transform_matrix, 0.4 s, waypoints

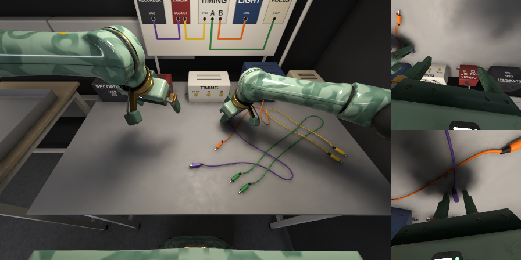R 568 -127 20, 25 18 -95, -61 79 -1, 32. L 496 112 158, 41 -10 -90, 26 97 1, 110. Base. Head 0 52. Camera 163 0 463, 61 0 -79, 0 -100 0
right matrix: -0.749 -0.612 0.254 0.568 -0.584 0.790 0.183 -0.127 -0.313 -0.011 -0.950 0.020; gripper: 0.032
left matrix: -0.873 0.258 0.414 0.496 0.237 0.966 -0.103 0.112 -0.426 0.008 -0.905 0.158; gripper: 0.110
base: 0.000 0.000 0.000
head: 0.001 0.909

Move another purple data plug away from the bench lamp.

right matrix: -0.748 -0.612 0.255 0.568 -0.584 0.790 0.184 -0.127 -0.314 -0.011 -0.949 0.011
